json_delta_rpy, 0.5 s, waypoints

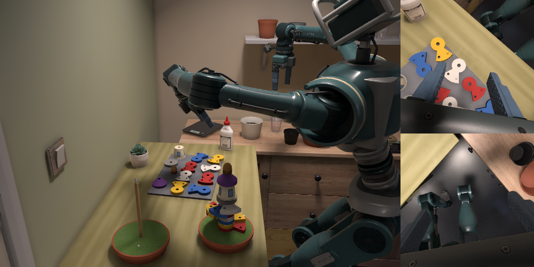R 361 -208 298, 0 0 -100, 0 -100 0, 110. L 483 149 221, -28 -47 -84, -86 51 0, 59. Base. Camera -192 1098 649, 55 -74 -38, -81 -59 -1

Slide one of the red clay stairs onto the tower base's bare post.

{"right": {"position": {"x": 0.1, "y": 0.0, "z": 0.0}}, "left": {"position": {"x": 81.7, "y": -6.1, "z": -148.7}, "rotation": {"roll": -14.8, "pitch": 8.4, "yaw": 29.4}}}
